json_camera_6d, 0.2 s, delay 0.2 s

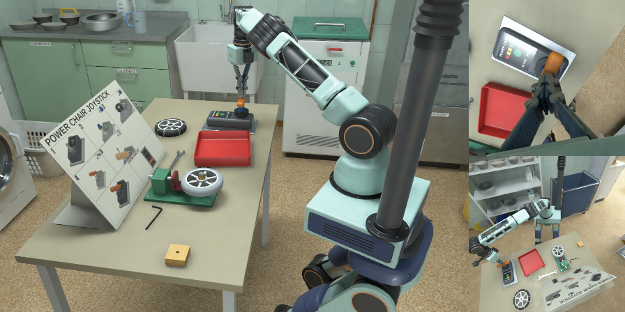R 28 -241 1484, -1 86 51, 85 -26 45, 0. Base. Camera 712, -2 -85 -52
{"arm": {"position": [0.028, -0.241, 1.484], "rotation": [-0.522, -0.443, 0.729, 0.853, -0.263, 0.451], "gripper": 0.000}, "base": [0.000, 0.000, 0.000]}

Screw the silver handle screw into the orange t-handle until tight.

{"arm": {"position": [0.027, -0.248, 1.481], "rotation": [-0.516, -0.436, 0.737, 0.856, -0.265, 0.443], "gripper": 0.024}, "base": [0.000, 0.000, 0.000]}
